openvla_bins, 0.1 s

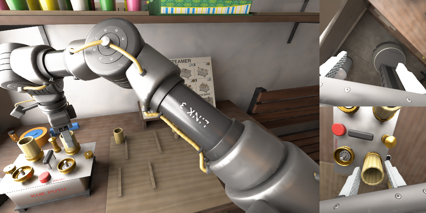R -312 109 505, -1 85 52, -62 -42 67, 52. L -502 251 88, 0 85 52, 76 -34 55, 110. Base. Head -34 32. Camera 541, 0 -85 -53

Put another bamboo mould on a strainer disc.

129 119 122 128 128 128 121 128 128 128 128 128 128 255 128 128 128 128 128
